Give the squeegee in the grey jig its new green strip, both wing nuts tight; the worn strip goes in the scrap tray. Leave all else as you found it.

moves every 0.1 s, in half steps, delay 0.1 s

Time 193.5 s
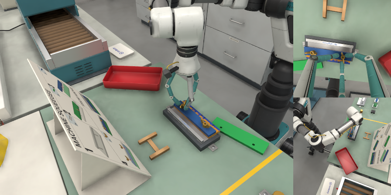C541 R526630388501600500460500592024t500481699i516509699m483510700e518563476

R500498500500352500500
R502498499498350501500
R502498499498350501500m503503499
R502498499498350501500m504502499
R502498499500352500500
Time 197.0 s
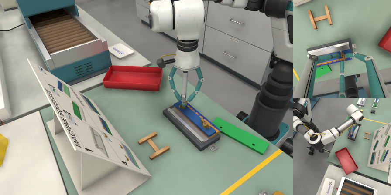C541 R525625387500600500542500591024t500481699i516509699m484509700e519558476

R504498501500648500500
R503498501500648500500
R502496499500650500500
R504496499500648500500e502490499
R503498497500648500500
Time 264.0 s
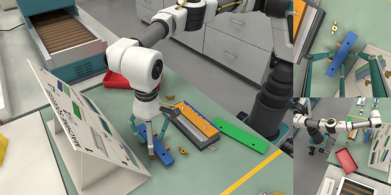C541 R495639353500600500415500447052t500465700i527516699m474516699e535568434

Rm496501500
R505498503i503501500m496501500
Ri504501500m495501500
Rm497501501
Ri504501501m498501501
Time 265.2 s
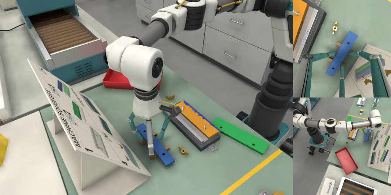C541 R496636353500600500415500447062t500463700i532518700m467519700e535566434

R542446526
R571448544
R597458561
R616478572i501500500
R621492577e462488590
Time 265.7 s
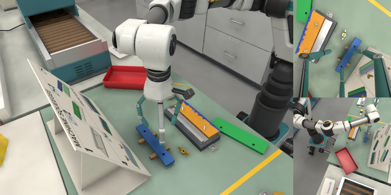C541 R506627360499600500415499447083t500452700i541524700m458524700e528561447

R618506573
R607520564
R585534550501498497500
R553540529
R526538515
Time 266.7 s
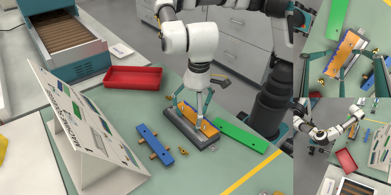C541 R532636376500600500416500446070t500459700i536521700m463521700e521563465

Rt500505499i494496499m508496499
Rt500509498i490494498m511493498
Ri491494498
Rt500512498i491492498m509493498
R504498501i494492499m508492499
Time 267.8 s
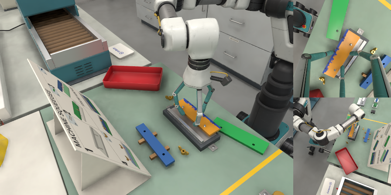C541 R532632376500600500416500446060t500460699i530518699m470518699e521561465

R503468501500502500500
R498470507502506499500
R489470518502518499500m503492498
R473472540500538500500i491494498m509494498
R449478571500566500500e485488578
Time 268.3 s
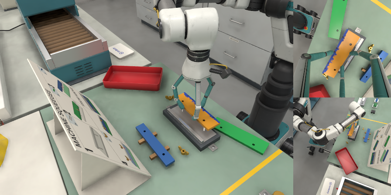C541 R531627378500600501412500452061t500460699i530518699m470518699e521559465

R429486598500590500500
R415492615500604500500i495494498m506492498
R413496620500610500500
R413496620502612499500i496493498m505491498
R413496620502612499500
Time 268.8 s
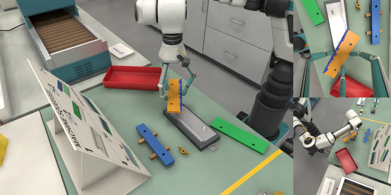C541 R514625400500600500402500520058t500460699i527519698m473519699e518558487

R413498620502612499500e508508609
R413498620501612502500i497492499e512506603
R413498620501614502500e515504594
R415496620503612501500
R414498618502610499500m504491498
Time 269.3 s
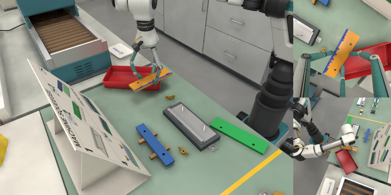C541 R492625430501600500459501591058t500460699i528518698m473519699e520560514

R421500607502600499500
R438508587501582502500
R459516562501558502500i497493499m503491499
R477520535501534502500
R490518516
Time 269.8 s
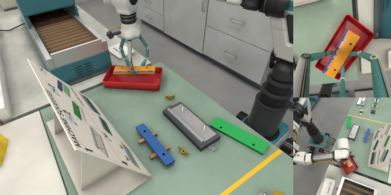C541 R479628447501600499515500599058t500460699i528518698m472518699e523562525

R499512504
hold
R504498499501500502500
Ri498492500m503490499
hold
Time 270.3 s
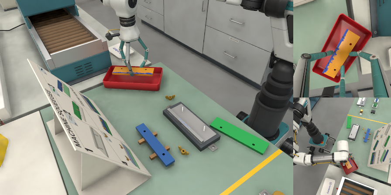C541 R478630448500600500517500598058t500460699i528518698m472518699e523563525

R502504499500500500500
R502522499
R503540501
R503548501
R504544501i499492499m503491499
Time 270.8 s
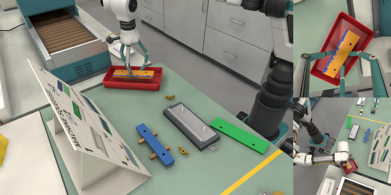C541 R478636448500600500518500598058t500460699i528518699m472518699e523565525

R504532499
R504522499t500507499i500495499m502495499
Rt500501500i500499500m500499500
R503504501t500499500i500501500m499500500
Rt500499500i501501500m498501500
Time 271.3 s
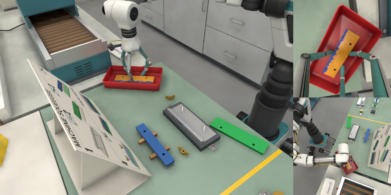C541 R478641448500600500517500598060t500458699i528518699m471518699e523567525

Rt500499500i502501500m497501500
Rt500498500i503502500
Rt500494500i511505500m490505500
Rt500493500i513506501m488505501
Rt500494500i513505501m489505501
R504498499t500499500i509503501m492503501
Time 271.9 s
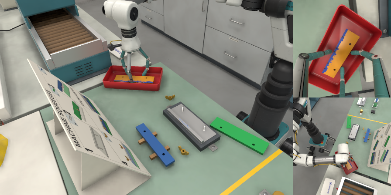C541 R478641448500600500517500598076t500452699i536522699m463522699e523567525

R504492499t500503500
R504482499t500505500e499492498
R502474499i500499500m500499500e503488501
R504468499i496498500m504498500
R504468501i495498500m505498500
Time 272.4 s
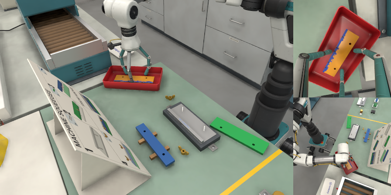C541 R478639448500600500517500598086t500454699i545525700m456525700e523566525

R504470501t500497500i499500500m501500500
R502470499
R503468497t500498500i501501500
R511464490500502500500
R525462479500504500500
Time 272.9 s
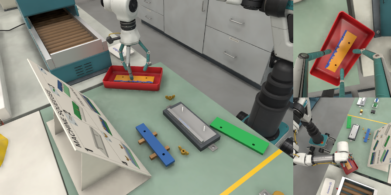C541 R478632448500600500518500598084t500452699i542524700m458524700e523563525

R553466456500510500500
R582472428500514500500
R602482406500518500500e488482456
R611490399500520500500e485486446
R614496398500520500500e484488438
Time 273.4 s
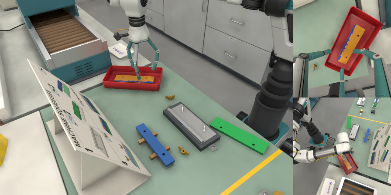C541 R490627437500600500525500597084t500452699i542524700m458524700e522561520

R616498398499520498500e484488425
R616496398499520498500
R616496398500520500500
R616498398500520500500
R614500396499520498500
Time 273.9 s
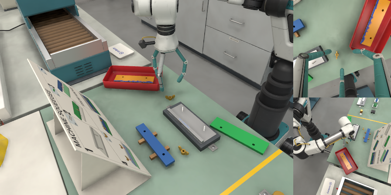C541 R514626415500600500540500592084t500452699i542524700m458524700e519557503

R614498398499520498500e501488392
R615498400499520498500e507486391
R614496398498520501500e515482384
R616498398498520501500e522486384
R616496398498520501500e529486381
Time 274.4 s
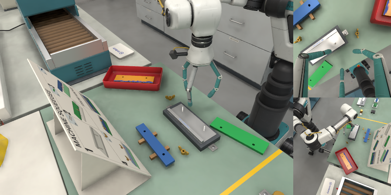C541 R541626390500600500555500584084t500452699i542524700m458524700e520552473

R614498398499520498500
R610504404499520498500
R600510411498518501500
R575518434498512501500
R549526457498508501500
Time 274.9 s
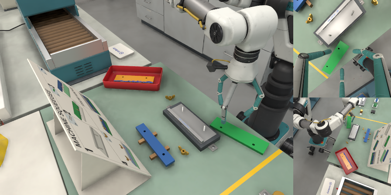C541 R563627370500600501565499576084t500452699i542524700m458524700e528551451

R525528479
R510524493
R504514499
hold
hold
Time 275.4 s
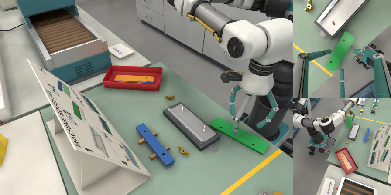C541 R569633364500600500568500573084t500452699i542524700m458524700e531554445

hold
hold
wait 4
R501514497
R501530497
R502540499
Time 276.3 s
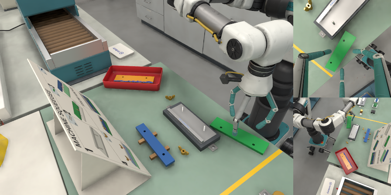C541 R569634364500600500568500573084t500452699i542524700m458524700e530554445

R502538499
R502530499
R502522499t500503500i497499500m503499500
R502514499t500508500i493496500m507496500
R503508501t500512500i490494500m511494500
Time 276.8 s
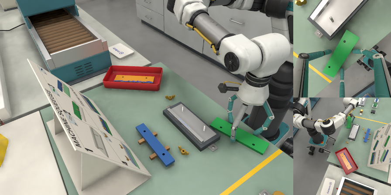C541 R569641364500600500568500573080t500454699i540524700m460523700e530558444

Rt500501500i498499500m501499500
Rt500503499i494497499m505497499
Rt500507499i490494498m510494498
Rt500510499i487493498m512493498
Rt500511499i490493499
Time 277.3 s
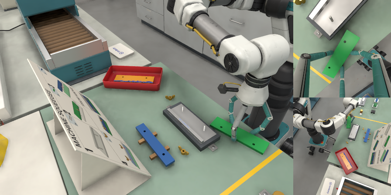C541 R569642364500600500568500573063t500460699i532520699m469519699e530559444

R502498499t500512498i493493499m507493499
R502488499t500510499i495492499m506492499
R502474499
R497450503500502500500
R486432509500504500500t500511498i496492499m504492498
R456424520500510500500
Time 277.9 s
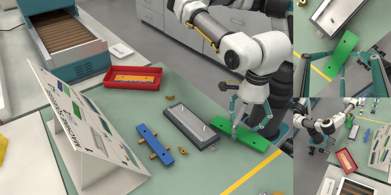C541 R568638364500600500568500573060t500460699i530519699m471518699e530557444

R425426535500516500500
R398446548500524500500i492494498m508494498e470480577
R385468554500526500500e469488581
R391490552500526500500
R407500543501522502500
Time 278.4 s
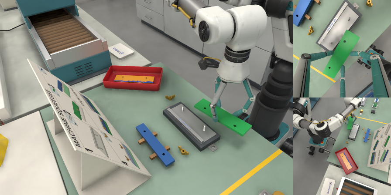C541 R549625373500600499578500562058t500461699i528519698m472519698e524551461

R433506532503516501500i494493499m506492499
R456508520503510501500
R478510509
R490510503
R500508500i495492499m505491499
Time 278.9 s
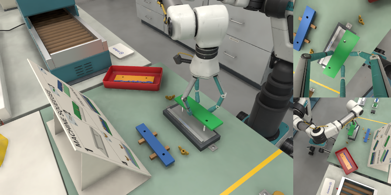C541 R536627379500600500584500554058t500461699i528519699m473519699e522553466

R503506501
hold
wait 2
R504498499
R506498498498502501500
R506500500498504501500i496492498m505491498
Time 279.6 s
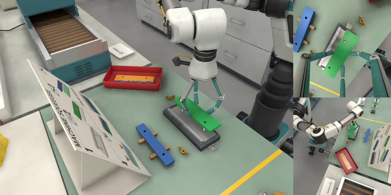C541 R536629379500600500584500554058t500460699i528519699m472519699e522553467

R506500500
R504500501
R504502499
R504504499
R502504499t500511499i497492499
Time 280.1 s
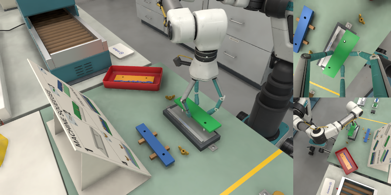C541 R537630379500600499585500553058t500460699i528518699m472518699e521554467

R503504501
R503506501
R503508501
R504510499m503492498
R504510499
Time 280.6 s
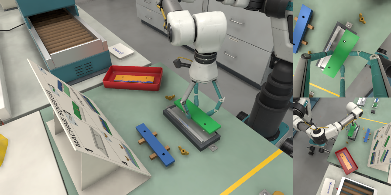C541 R537631379500600499585500553058t500459699i528517699m473518699e521554467

R504510499
R503510501
R503510501
R503510501
R502510499
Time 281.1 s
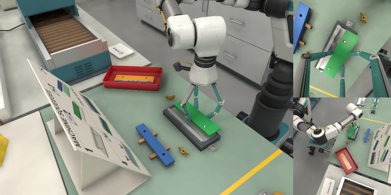C541 R537634379500600499585500553058t500459699i528518699m472518698e521556467

R504508499
R504504499
Ri498493499m503491499
hold
hold
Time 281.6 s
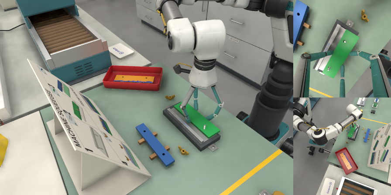C541 R537636379500600499585500553059t500459699i528517699m472517699e521557467

R502500499t500506499i499496499m502496499
Rt500501500i499500500m501500500
Rt500499500i501500500m499501500
Rt500498500i502501500m498500500
Rt500498500i503501500m498500500
Rt500497500i503501500m497501500
Rt500495500i508503500m490504500
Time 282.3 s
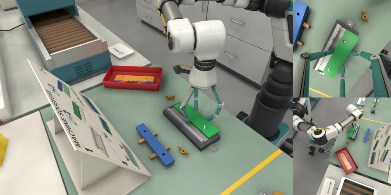C541 R537636379500600499585500553063t500457699i530519699m471519699e521557467

Rt500498500i508503501
Rt500501500m494502501
R503494501
R503486501t500501500
R504478501
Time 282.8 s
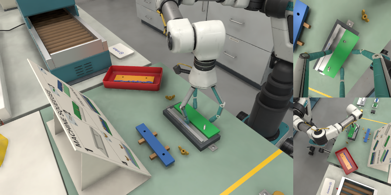C541 R536636379500600499585500553077t500455700i539522700m461523700e521557467

R504472499
R504472499t500505500i496497500m504497500
R501472497
R494470494t500505500i496498500m504498500
R479468486t500505500i496498500m505498500
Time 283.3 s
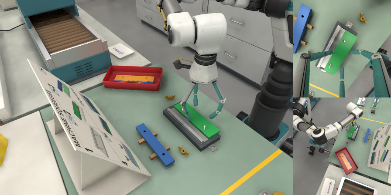C541 R537631379500600499585500553069t500459700i535520700m464520700e521554467

R452470469t500504499i495497499m505497499
R423480449t500501500i499499500m501499500
R397488434502498499500t500501500i499500500m501500500
R384496426
R384496426
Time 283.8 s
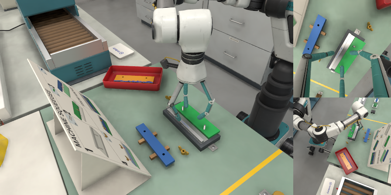C541 R521626369501600500585499553060t500464699i532518699m468519699e524555457

R391500430
R408502441
R433508456
R460512473
R481514487
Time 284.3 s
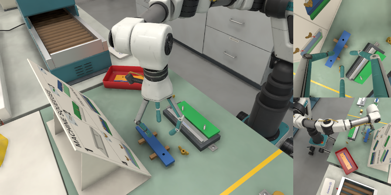C541 R502627357502600501584498554060t500464699i532518699m469519699e532559441

R494512496
hold
R503502501499500503500
hold
hold
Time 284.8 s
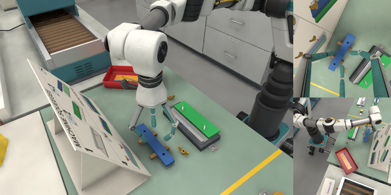C541 R499630355500600500584500554060t500464699i532518699m469519699e533561439

hold
R507512502
R509528503
R508538504
R504538501
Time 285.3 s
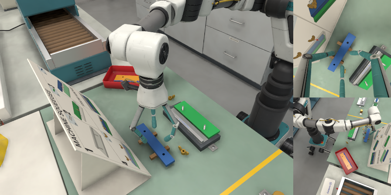C541 R499632356500600500584500554060t500464699i532518699m469519699e532562439

R504528499
R504522501t500502500i498498500m502498500
R504514501t500508500i493496500m507495500
R503508501t500512500i490494500m510494500
Rt500511500i490494500m510494500
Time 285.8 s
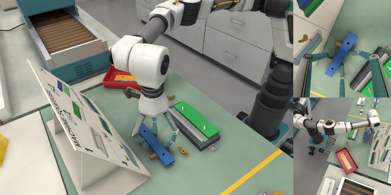C541 R499639356500600500584500554049t500469699i527516699m473515699e531565440

Rt500501499i498498499m502499499
Rt500504497i495495497m505495497
Rt500506497i494494497m506494497
Rt500510498i492493498m507493498
R504496501i494494499
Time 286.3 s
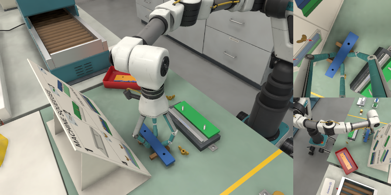C541 R499639356500600500584500554037t500472698i520513698m480513698e531565440

Ri496494499m504493499
R504490501t500509499i497493499
R504478501
R507464502
R510450505i493495498m507495498
R531442519
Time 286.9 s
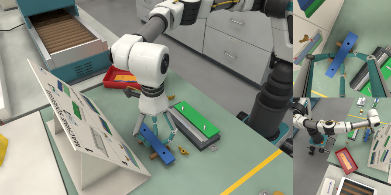C541 R499637356500600500584500554037t500472699i520512699m481512699e531564440

R563436539e475456560
R594444558i496493498m503494499e466452584
R616464574
R623484576
R617496572
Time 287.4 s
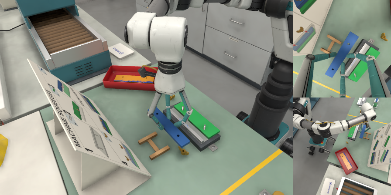C541 R516625366499600499584501554034t500472699i517513698m483513698e524554458

R599500559
R575506543i498493498m502493498
R548510526
R525514513
R512512505
